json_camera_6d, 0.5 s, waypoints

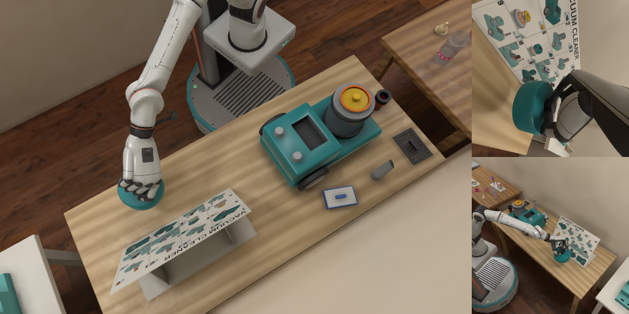R -314 92 989, -56 53 64, 42 84 -33, 16, tips 24 41 154, 24 92 155, 9 64 89, -14 60 80, -31 59 73. Base. Camera 1133, -4 -34 -94
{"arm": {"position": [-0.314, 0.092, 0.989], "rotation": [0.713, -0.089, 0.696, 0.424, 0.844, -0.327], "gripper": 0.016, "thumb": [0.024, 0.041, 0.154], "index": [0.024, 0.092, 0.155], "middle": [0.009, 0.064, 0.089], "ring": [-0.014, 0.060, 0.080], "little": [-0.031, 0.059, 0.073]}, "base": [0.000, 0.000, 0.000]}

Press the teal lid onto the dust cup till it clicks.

{"arm": {"position": [-0.150, -0.001, 0.915], "rotation": [0.646, -0.212, 0.734, 0.587, 0.753, -0.298], "gripper": 0.001, "thumb": [0.026, 0.061, 0.146], "index": [0.028, 0.072, 0.146], "middle": [0.009, 0.064, 0.089], "ring": [-0.014, 0.060, 0.080], "little": [-0.030, 0.059, 0.073]}, "base": [0.000, 0.000, 0.000]}
